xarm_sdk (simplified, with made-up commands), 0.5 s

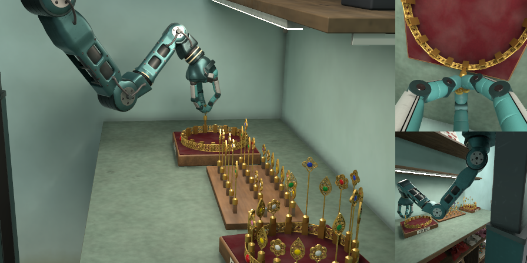R 495 280 119, 13 8 -99, -94 32 -10, 0, tips 0 -7 151, 6 3 152, -9 5 153. Base. Camera 305 -1393 534, 10 95 -28, 100 -9 1
arm.set_servo_cartesian([494.8, 279.5, 119.4, -174.4, 6.9, -108.1])
arm.set_gripper_position(1)
arm.move_thumb(0.0, -7.3, 151.2)
arm.move_index(6.0, 3.5, 151.5)
arm.move_middle(-9.3, 5.4, 152.8)
base.move(0.0, 0.0, 0.0)

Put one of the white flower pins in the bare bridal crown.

arm.set_servo_cartesian([494.6, 279.5, 106.7, -174.4, 6.9, -108.2])
arm.set_gripper_position(0)
arm.move_thumb(0.0, 3.8, 144.9)
arm.move_index(-9.0, -4.9, 141.2)
arm.move_middle(9.0, -5.2, 141.0)
base.move(0.1, 0.0, 0.0)
